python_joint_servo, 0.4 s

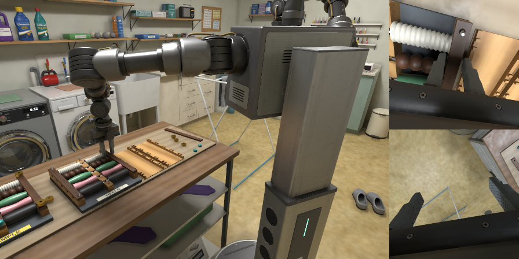R joints 135 33 -90 137 -76 43 -160, 339 -187 453, 0 0 -100, 0 100 0, 110. L joints 77 77 -105 89 -61 -2 -52, 384 607 68, 1 0 -100, 46 -89 0, 28. Torso joints 834. Base. Camera -610 589 582, 85 -34 -40, -36 -93 1
right.servo_j([2.360, 0.571, -1.576, 2.387, -1.326, 0.753, -2.800])
right.gripper.move(0.110)
left.servo_j([1.337, 1.352, -1.836, 1.549, -1.069, -0.042, -0.901])
left.gripper.move(0.028)
torso.move(0.834)
base.move(0.000, 0.000, 0.000)

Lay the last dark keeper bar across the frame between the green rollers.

right.servo_j([2.362, 0.572, -1.577, 2.382, -1.329, 0.756, -2.807])
left.servo_j([1.439, 1.346, -1.858, 1.615, -1.150, -0.050, -0.831])
left.gripper.move(0.032)
torso.move(0.832)
base.move(0.000, 0.000, 0.001)
